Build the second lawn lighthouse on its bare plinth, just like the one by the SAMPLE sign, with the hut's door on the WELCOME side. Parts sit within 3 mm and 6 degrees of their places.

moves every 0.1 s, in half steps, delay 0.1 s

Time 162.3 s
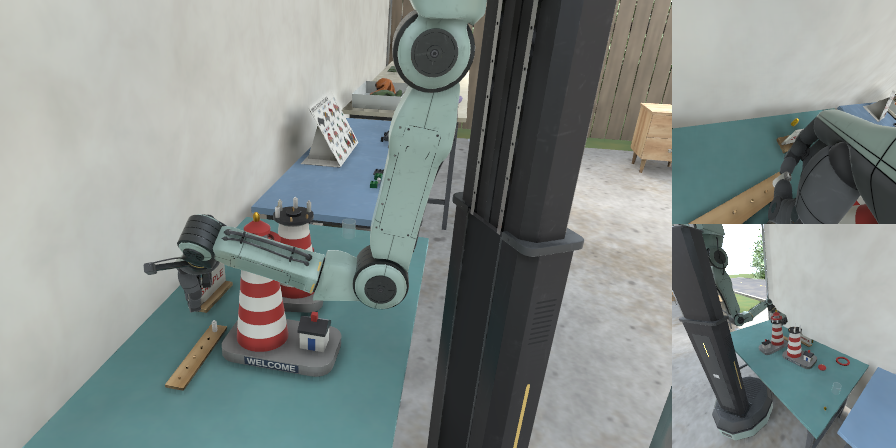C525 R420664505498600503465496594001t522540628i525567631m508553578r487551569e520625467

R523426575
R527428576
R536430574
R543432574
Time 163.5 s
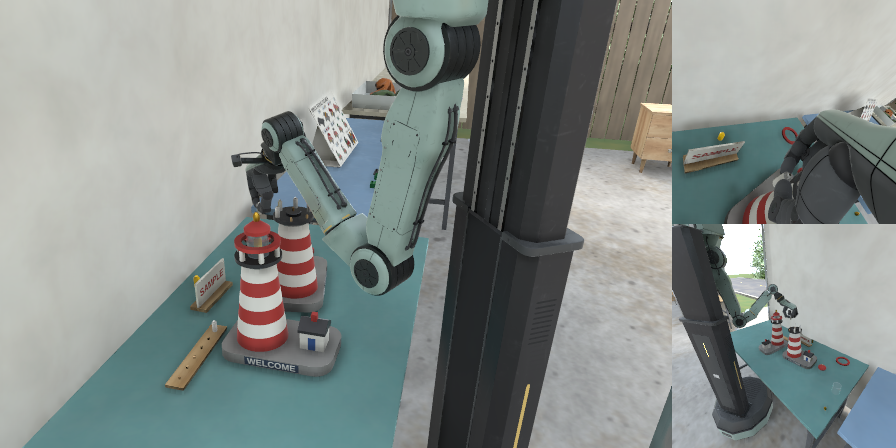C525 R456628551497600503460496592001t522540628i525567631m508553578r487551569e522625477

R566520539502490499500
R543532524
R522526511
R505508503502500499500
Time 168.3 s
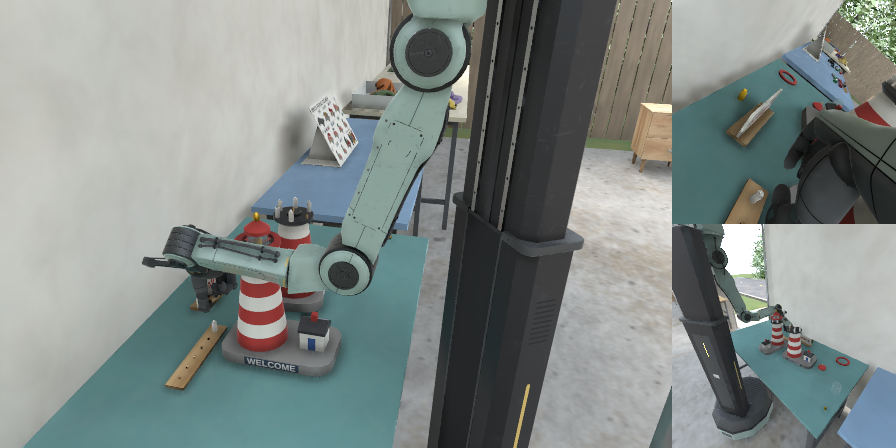C525 R425683525502600505522495597012t522534629i523578630m508552589r487548579e505621472

R502534499
R500512500
hold
hold
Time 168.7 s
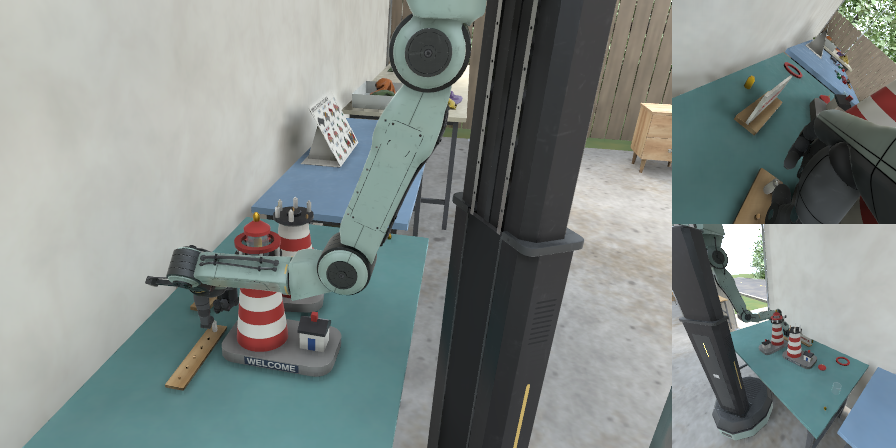C525 R426692525501600505522494597012t522534629i523578630m508552589r487548579e505621472

R500520500
R500540503t500501500i500498500
R500532503498502501500t500504500i500495500
R500516500
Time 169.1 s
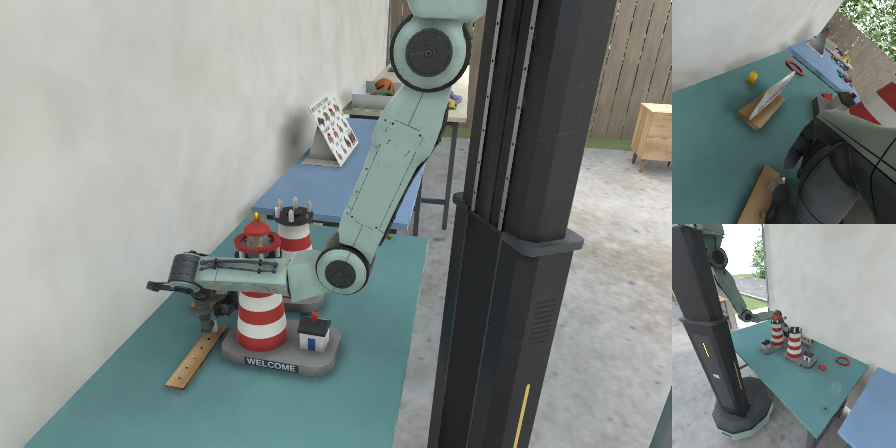C525 R426696526501600505522495597012t522534629i523578630m508552589r487548579e504621472

R502506499500500500500t500504500i501495500
Ri501495500
R500498500i501495500
Rt500502500i500495500
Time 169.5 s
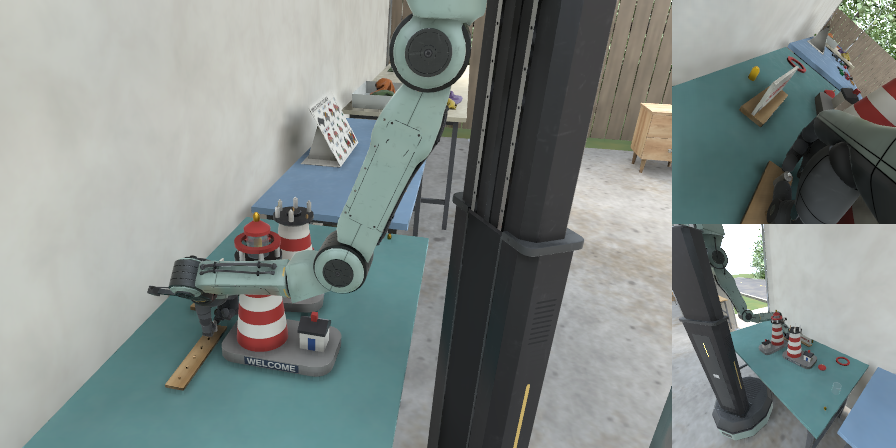C525 R426698526501600505523495597004t522539629i524572631m508552589r487548579e503621473

Rt500503500i500495500
Rt500499500i500499500
Rt500501498i500498498m500500499r500500499
Rt501503498i501497498m500500496r500500496
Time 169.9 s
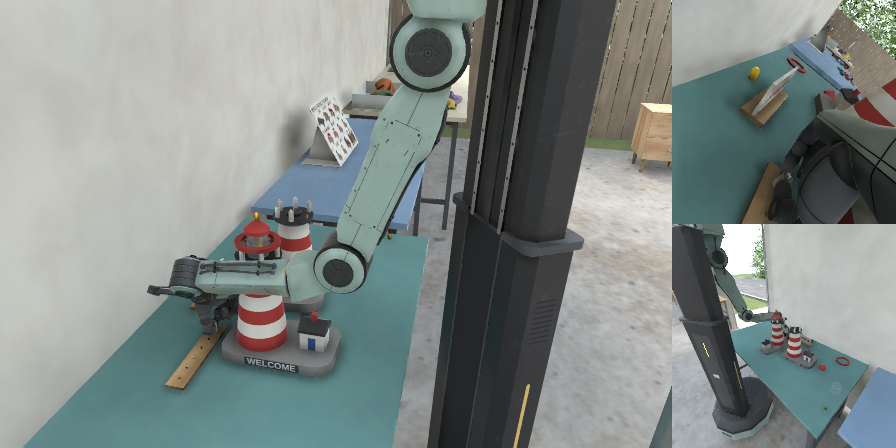C525 R426698526501600505523495597001t522540629i524568631m508552589r487548579e503621473

hold
Rt500504499i500497499m500500496r500500496
Ri500497499m500500496r500500497
Rt500504499m500500496r500500497
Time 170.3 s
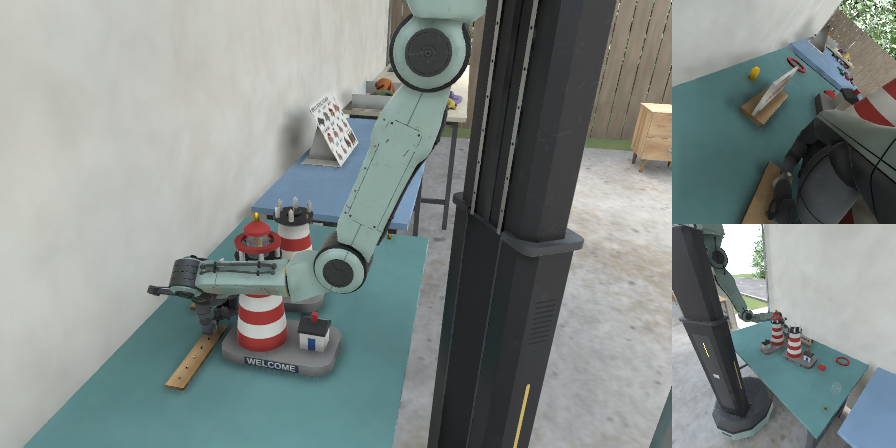C525 R426698526501600505523495597000t522540628i525567630m508552585r487548575e503621473

Rm500500496r500500497
hold
Ri501496498m500501497r500501498
R500490500
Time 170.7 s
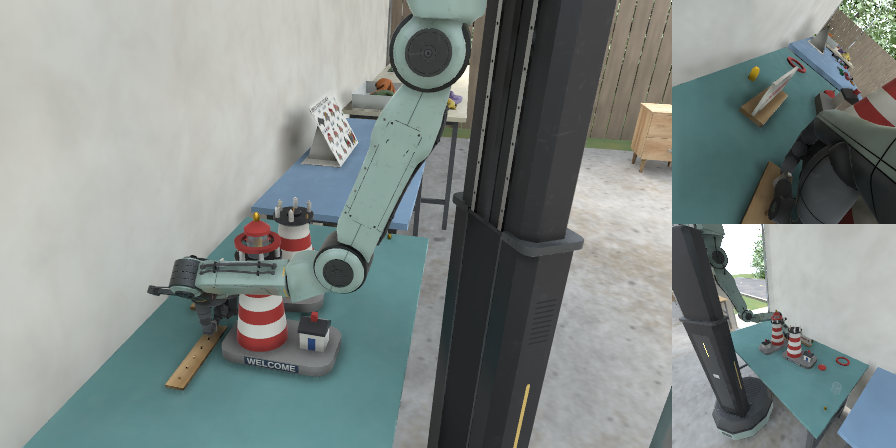C525 R426698526501600505523495597000t522541628i525567631m508552580r487548572e503621473

R500478500
R500464500r499502499
R500450500
R499426498
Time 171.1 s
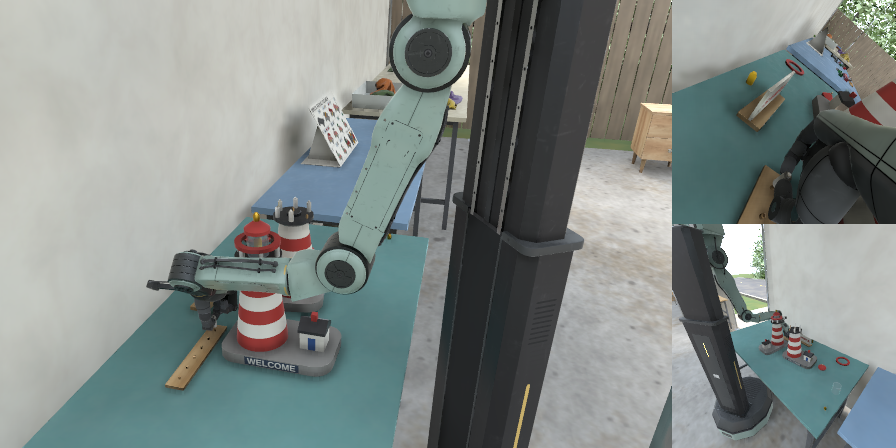C525 R425694526501600505523495597000t522541628i525567631m508553578r487550570e504621472

R499404498502498499500
R497394505502492499500
R497394515500488500500
R503400534500484500500
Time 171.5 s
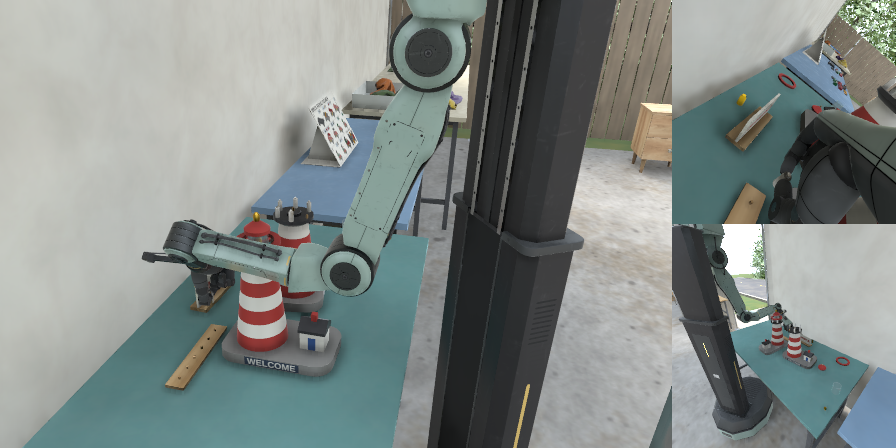C525 R425677526501600506521494598000t522541628i525567631m508553578r486551570e507622472

R511408554502482499500
R527416558502480499500
R545420554502480499500
R561424548502480499500
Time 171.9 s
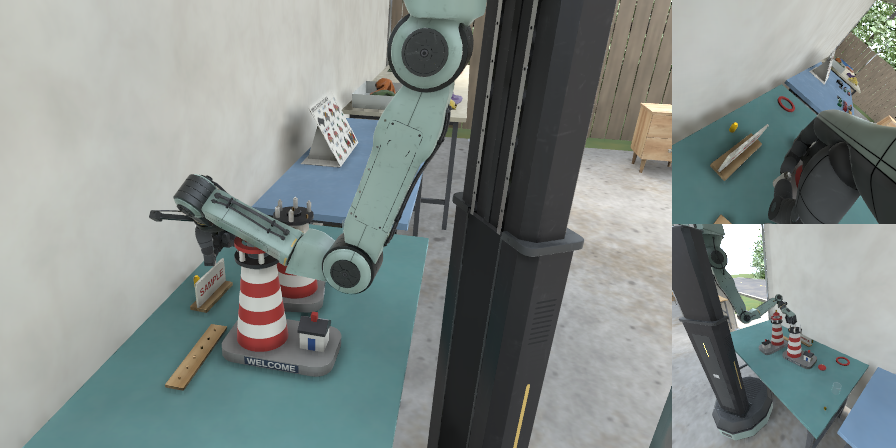C525 R428653536500600506507494600000t522541628i525567631m508553578r486551570e508622474

R571428542500480500500
R579436538502482499500
R580440537503482500500
R584444539502482499500
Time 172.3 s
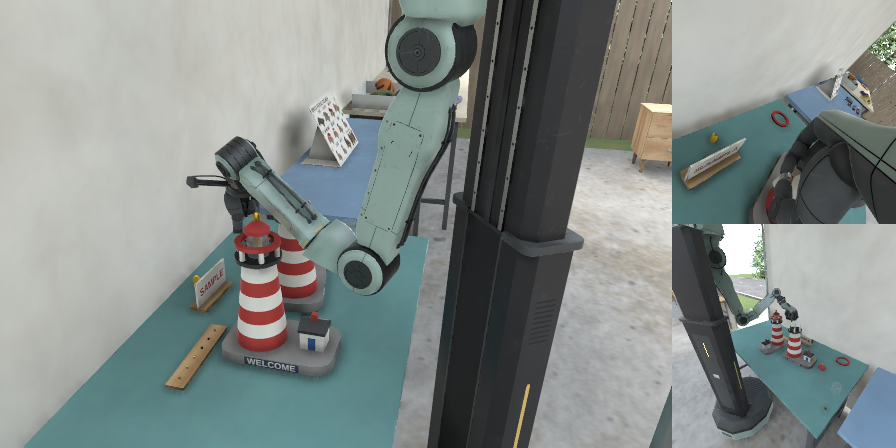C525 R443637545499600506491494599000t522541628i525567631m508553578r486551570e516624475

R586450538502480499500
R584460539500478500500
R583470540500478500500
R576488541502478499500
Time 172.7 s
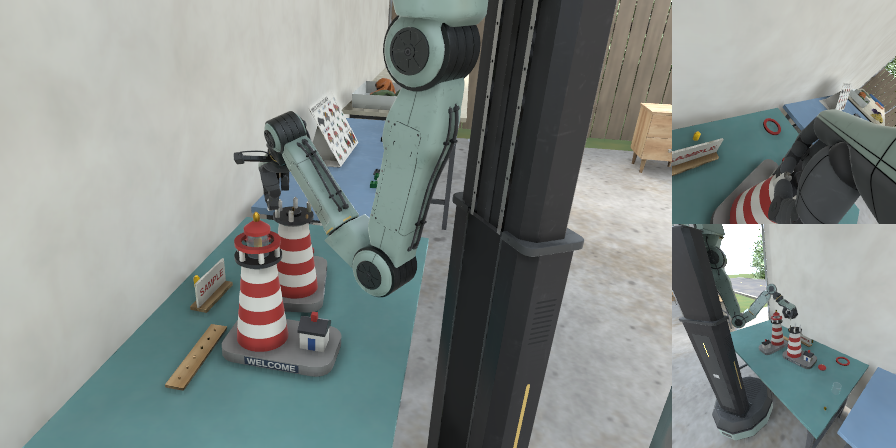C525 R462626554497600506476493597000t522541628i525567631m508553578r486551570e524625476

R570506540502476499500
R563520538502476499500
R546536530503484500500
R525542518501490502500
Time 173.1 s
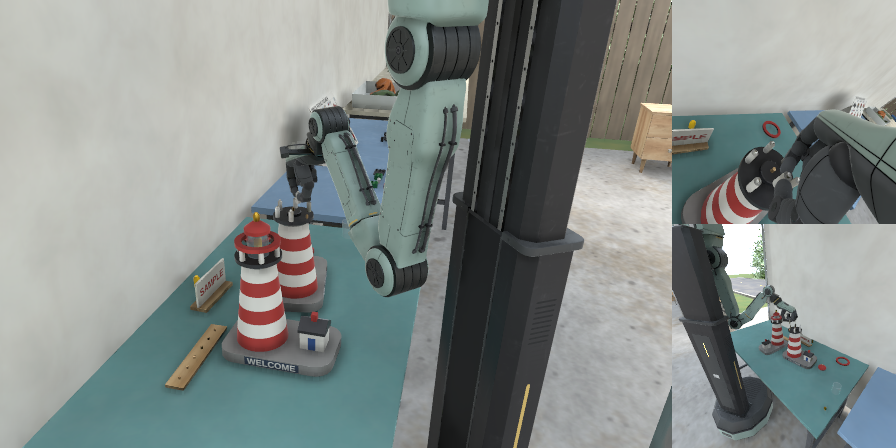C525 R478626563496600506458493591000t522541628i525567631m508553578r486551570e529625475

R511528507
hold
hold
R500502500502500499500
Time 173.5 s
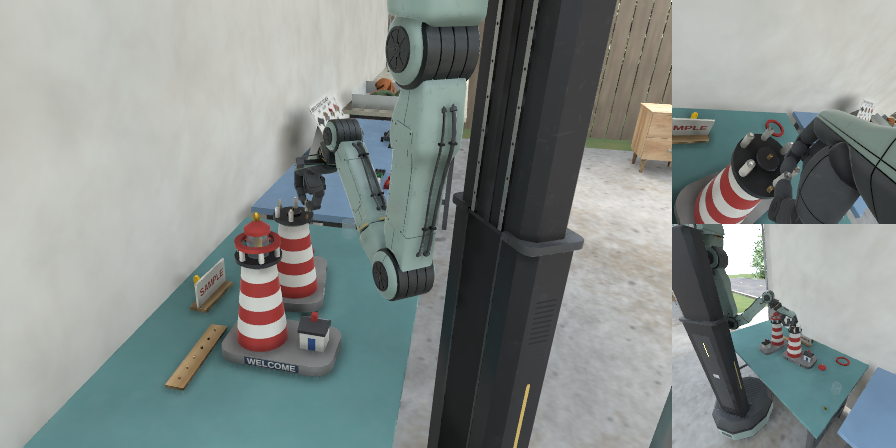C525 R481632565495600506454492588000t522541628i525567631m508553578r486551570e531626472

R500508500
R499514498502500496500
R499516498
R499516498
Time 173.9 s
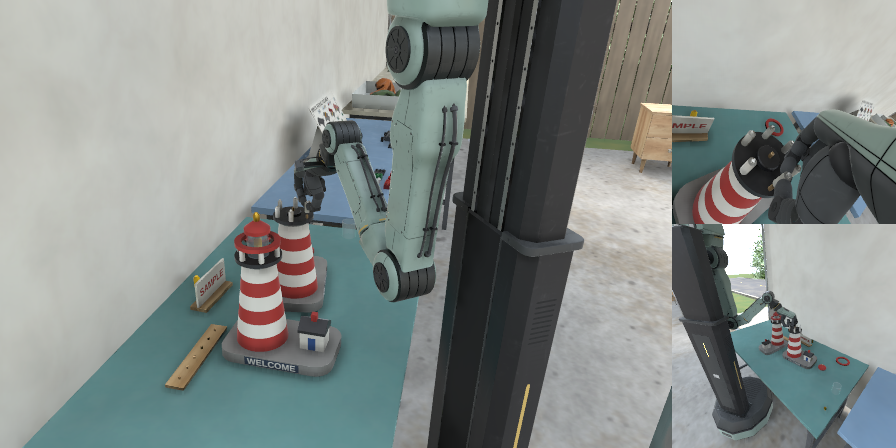C525 R481634565497600507454492588000t522541628i525567631m508553578r486551570e532626471

R502512499
hold
hold
hold
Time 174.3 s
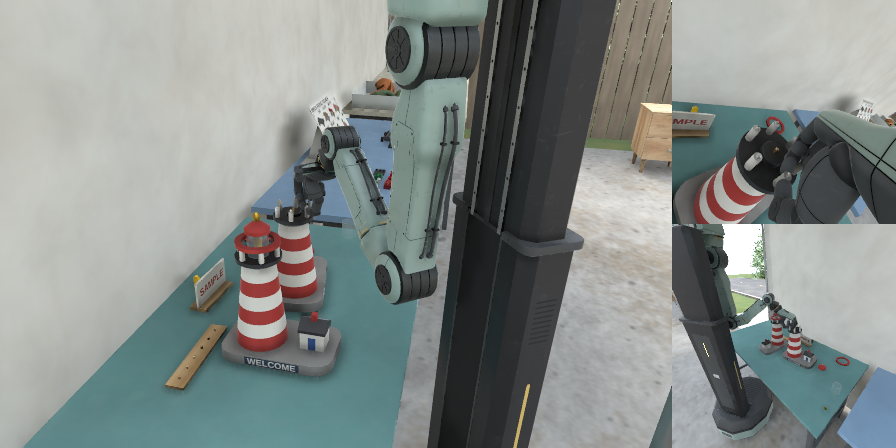C525 R481636565497600507454492588000t522541628i525567631m508553578r486551570e532626470

R498504501
R498506501t501503499i500497499
R500504500t500501500i500499500
Rt500499500i500501500
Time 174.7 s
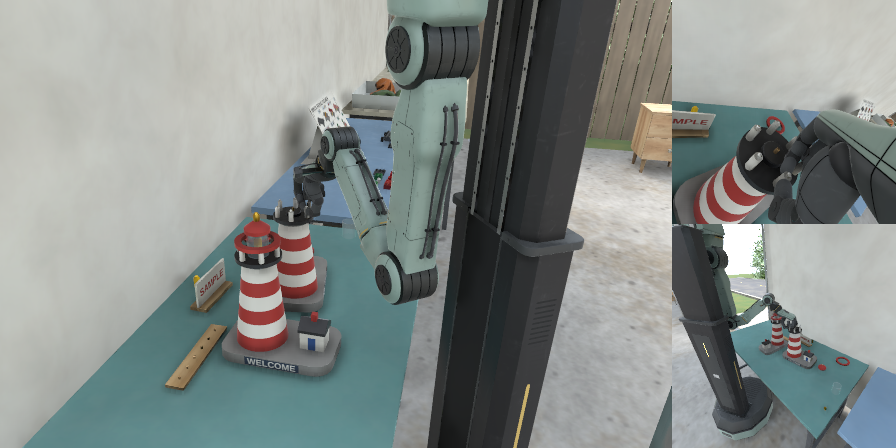C525 R481637565497600507454492588000t522541628i525567631m508553578r486551570e532626469

hold
Ri500501499
Rt500499500
Rt500497500i500503500
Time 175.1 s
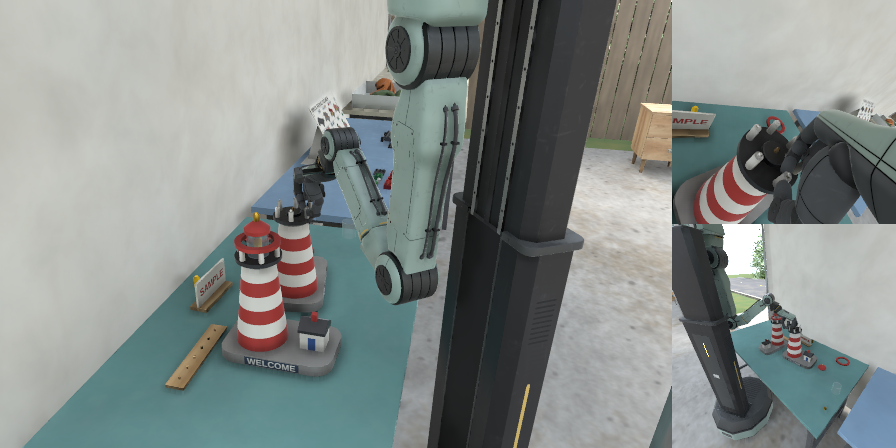C525 R481637565497600507454492588003t522539629i525569631m508553578r486551570e533626469

Rt500492501i499509500m500499503r500499503
Rt500494500m500499507r500498506
Rt500497500m500499508r501498507
R500494500i499502500m500500507r501499506
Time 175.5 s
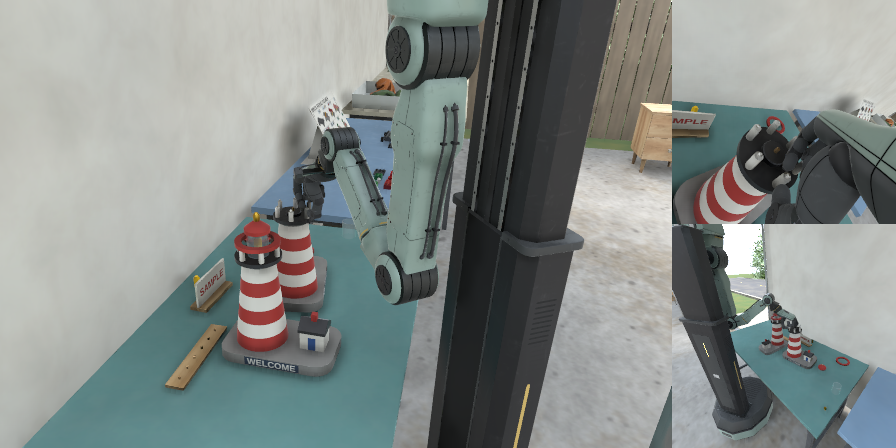C525 R481637565497600507454492588012t522533629i524576630m508552581r486550573e533626469

R500472500498500501500t500501500i499501500
R500450497496498501500m500501503r500500502
R496448493497488500500i500501500
R491456489497476500500r500500501
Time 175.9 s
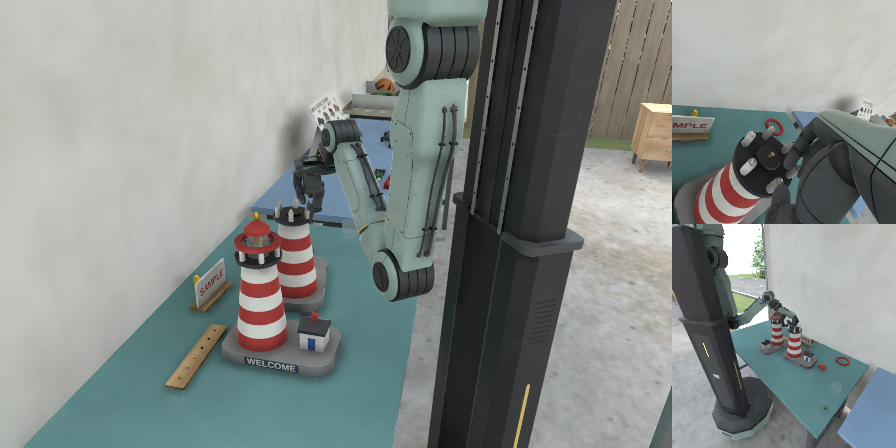C525 R481631565497600506453493588013t522534629i523579631m508552588r487549579e531626473

R488462486496468498500
R487466485497464497500
R484476484497464497500
R483486483496464498500
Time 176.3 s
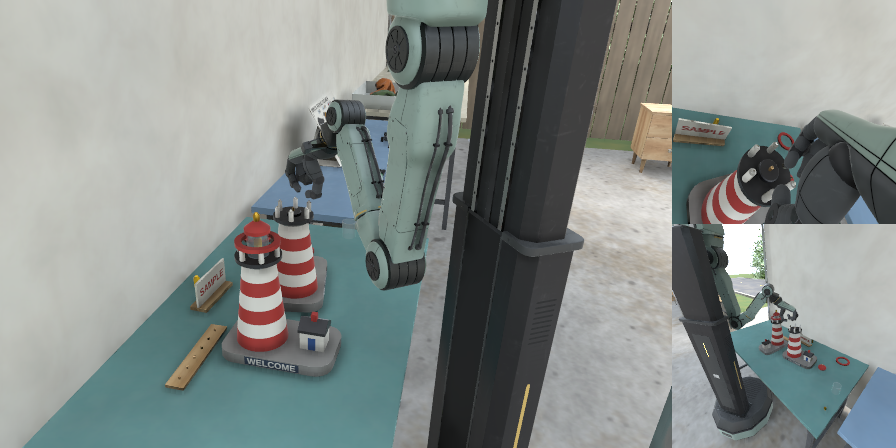C525 R479623562497600504435495576014t522534629i523579631m508553589r487549579e528625481

R482494484496464498500
R482496484496464498500
R482496484499464498500
R483500483499464498500
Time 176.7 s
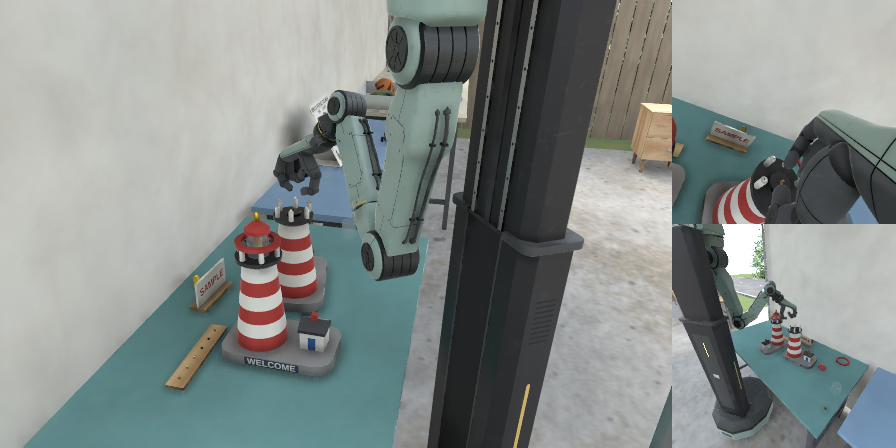C525 R475621558498600501416498555014t522534629i523579631m508553589r487549579e526623487

R486506486497470497500
R490508491497480497500
R495506494497490500500
R499502498
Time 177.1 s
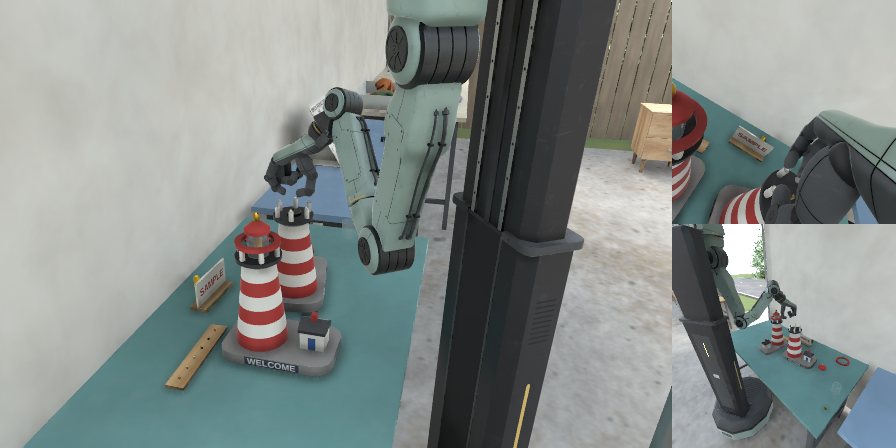C525 R472621555500600500407500536014t522534629i523579631m508553589r487549579e525622490

hold
R500500500500500500500
hold
B496500495
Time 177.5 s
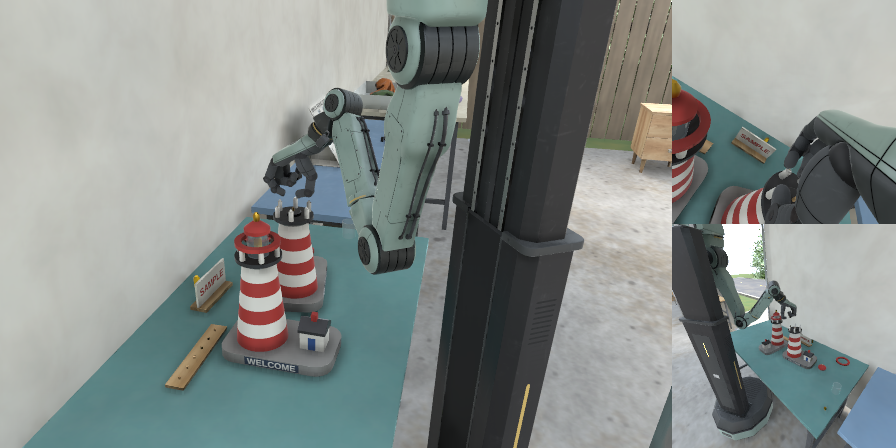C525 R472622555500600500406500534014t522534629i523579631m508553589r487549579e525622490

B489500487
B481500477
B474501468
R507498502 B468501459
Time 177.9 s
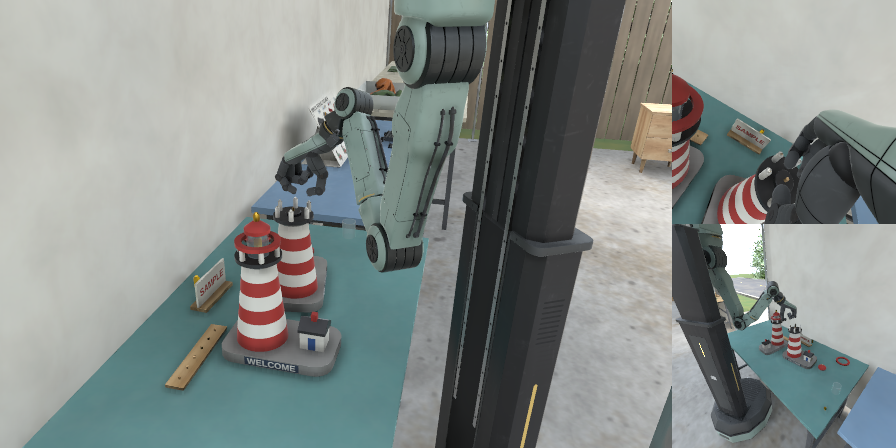C525 R481622560500600500408500538014t522534629i523579631m508553589r487549580e530622493

B463502453
B458502447
B453502443
B450503440
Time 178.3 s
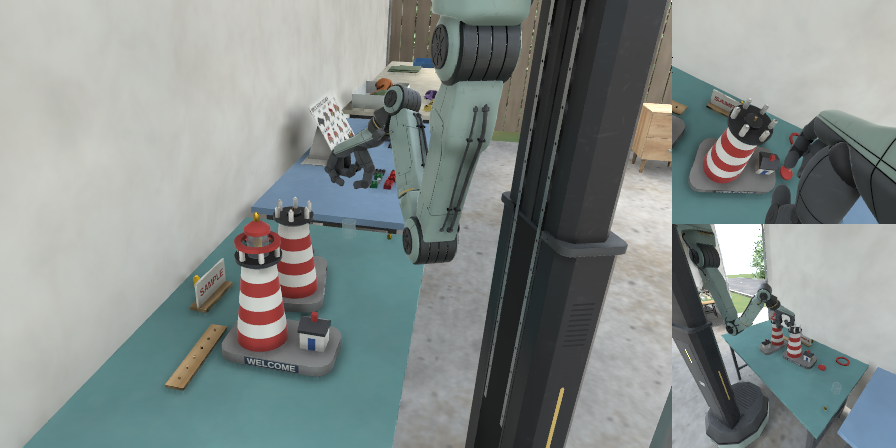C525 R512622574500600500415500552014t522534629i523579631m508553589r487549580e549622500

B449503437
R503500500 B449503438
B450503439
B452503440
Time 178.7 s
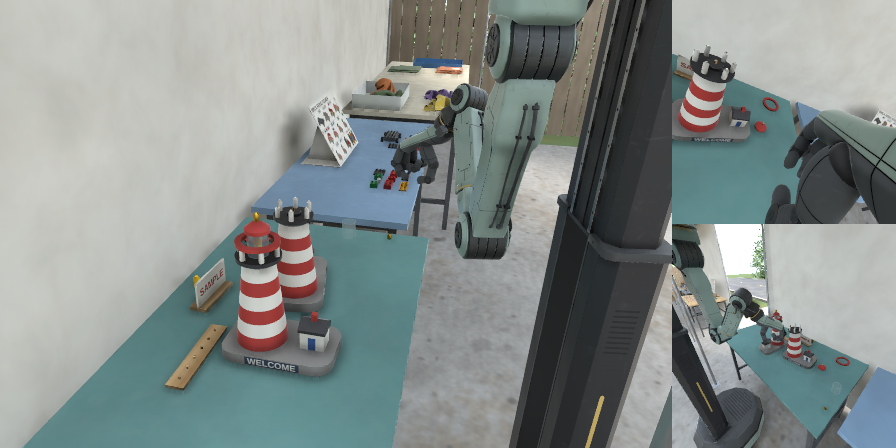C525 R551622585500600499425500566014t522534629i523579631m508553589r487549580e576622505

B455503444
B459502450
B464502457
B471502464
